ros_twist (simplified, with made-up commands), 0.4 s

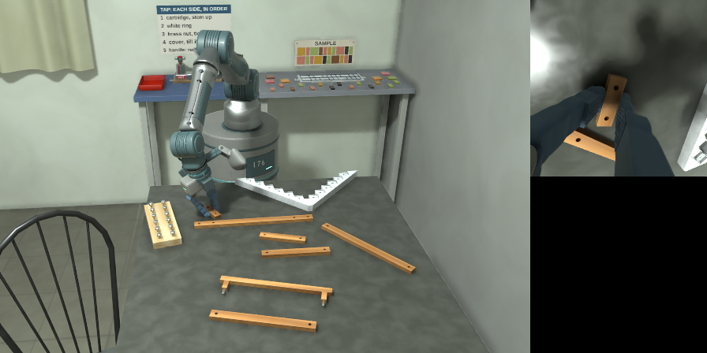R 474 -419 766, 1 30 -95, 2 95 30, 20. Base. Camera 1644 -1106 1584, -71 53 -46, 60 80 0

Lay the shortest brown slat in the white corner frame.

twist: {linear: {x: 0.002, y: -0.001, z: 0.042}, angular: {x: 0.00, y: 0.00, z: 0.00}}
gripper: {position: 0.000}
cmd_vel: {linear: {x: 0.000, y: 0.000}, angular: {z: 0.000}}
